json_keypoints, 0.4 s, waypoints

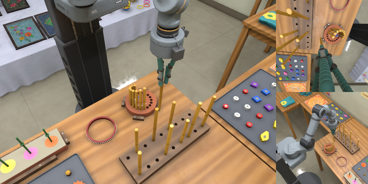R 551 -16 219, 2 -1 -100, -71 -70 -1, 11. Base. Camera 879 -428 752, -49 44 -75, 67 74 -1
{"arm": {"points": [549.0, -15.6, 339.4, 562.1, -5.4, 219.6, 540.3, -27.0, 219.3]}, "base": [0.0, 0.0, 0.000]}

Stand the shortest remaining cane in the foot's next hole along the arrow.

{"arm": {"points": [502.0, -37.2, 328.8, 512.5, -28.0, 208.9, 493.3, -47.1, 208.8]}, "base": [0.0, 0.1, 0.000]}
